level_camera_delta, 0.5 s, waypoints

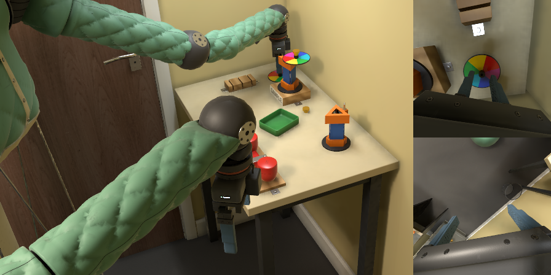R -21 685 710, 0 100 0, 24 0 97, 110. L 165 1031 1890, 0 100 0, 6 0 100, 35. Base. Camera 1072, -6 57 82, 99 11 0

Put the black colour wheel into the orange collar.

R500500500 L504523500500500500500 B500500500
